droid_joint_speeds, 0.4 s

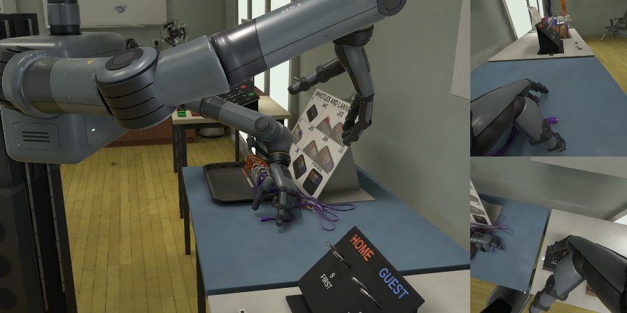R joints 80 49 -44 57 -88 107 -152, 592 -138 383, -63 24 -74, 78 15 -61, 96, tips 17 -13 122, 29 106 123, 6 107 125, -18 107 121. L joints 13 65 -31 108 96 -57 -14, 456 217 25, -38 -27 -88, -69 71 8, 64, tips 17 2 124, 30 -112 120, 6 -44 75, -13 -40 67. Torso joints 657. Base. Camera 598 -974 558, -18 94 -30, 98 18 -1

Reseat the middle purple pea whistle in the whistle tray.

[0.01, -0.03, -0.01, -0.06, -0.01, 0.00, -0.03, 0.00, 0.000, 0.000, 0.000, 0.000, 0.000, 0.000, 0.000, 0.000, 0.000, 0.000, 0.000, 0.000, -0.77, 0.75, 0.57, 0.66, -0.44, 0.82, 1.15, 0.46, 0.000, 0.000, 0.000, -0.004, 0.044, 0.011, 0.000, 0.000, 0.000, 0.000, 0.000, 0.000, 0.001, 0.000, 0.000, 0.000]
